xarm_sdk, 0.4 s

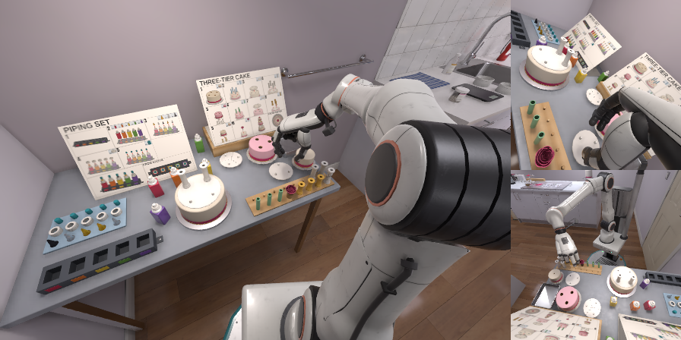R 570 -2 974, 1 1 -100, 54 84 1, 45, tips 21 33 176, 34 99 178, 9 99 178, -14 57 94, -30 56 84. Base. Camera 22 152 1460, 70 -3 -72, -5 -100 0
arm.set_servo_cartesian([570.0, -1.8, 973.6, 179.5, 0.2, 147.4])
arm.set_gripper_position(278)
arm.move_thumb(21.2, 33.4, 176.4)
arm.move_index(33.6, 99.1, 178.1)
arm.move_middle(8.9, 99.5, 178.1)
arm.move_ring(-13.9, 57.4, 94.0)
arm.move_little(-30.0, 55.6, 84.3)
base.move(0.0, 0.0, 0.0)

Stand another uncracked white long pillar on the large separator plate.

arm.set_servo_cartesian([583.9, -94.7, 948.6, 179.9, 0.3, 143.2])
arm.set_gripper_position(276)
arm.move_thumb(21.4, 33.3, 176.4)
arm.move_index(33.6, 98.5, 178.3)
arm.move_ring(-13.9, 57.4, 94.1)
arm.move_little(-30.0, 56.0, 83.8)
base.move(-0.1, 0.0, 0.0)
